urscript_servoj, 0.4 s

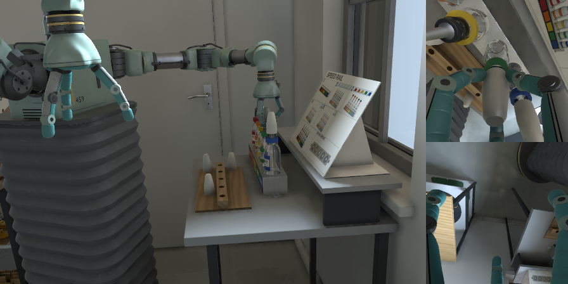R joints -14 134 15 116 -76 83 97, 377 -358 400, 0 0 -100, 0 100 0, 142, tips 0 -82 147, 71 41 147, -71 41 147. L joints 86 51 -85 78 -129 112 5, 559 380 228, 0 0 -100, 97 25 0, 31, tips 0 22 146, 21 -12 146, -20 -12 146. Torso joints 447. Base. Camera 828 -875 516, -35 90 -27, 94 34 -7
servoj([-0.2441, 2.3327, 0.2644, 2.0286, -1.3225, 1.4455, 1.6933]) # right
rq_move(0) # right
set_thumb([0.000, -0.082, 0.147]) # right
set_index([0.071, 0.041, 0.147]) # right
set_middle([-0.071, 0.041, 0.147]) # right
servoj([1.5053, 0.8847, -1.4768, 1.3631, -2.2602, 1.9546, 0.0928]) # left
rq_move(200) # left
set_thumb([0.000, 0.022, 0.146]) # left
set_index([0.021, -0.012, 0.146]) # left
set_middle([-0.020, -0.012, 0.146]) # left
set_torso([0.447])
set_base([0.000, 0.000, 0.0000])

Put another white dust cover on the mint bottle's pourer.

servoj([-0.2470, 2.3340, 0.2658, 2.0260, -1.3216, 1.4455, 1.6925]) # right
servoj([1.5007, 0.8830, -1.4775, 1.3590, -2.2596, 1.9512, 0.0922]) # left
rq_move(193) # left
set_thumb([0.000, 0.024, 0.146]) # left
set_index([0.023, -0.013, 0.146]) # left
set_middle([-0.022, -0.013, 0.146]) # left
set_base([0.000, 0.000, -0.0002])
